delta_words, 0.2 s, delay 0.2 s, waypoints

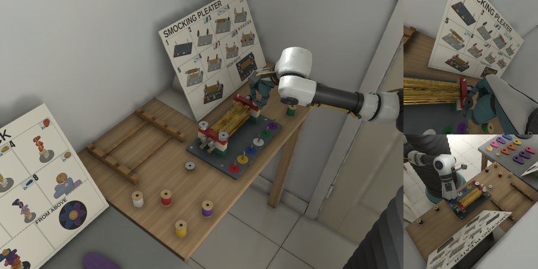R 191 692 830, 0 100 1, -39 -1 92, 14, tips 16 26 124, 15 66 126, 6 44 69, -10 42 62, -22 41 56. Base. Camera 789, 2 71 70, 100 -3 0

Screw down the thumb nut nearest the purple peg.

R right 0 ccw 1 close 3t483504500i516496500m500500500r500500499l501500499 B501500500
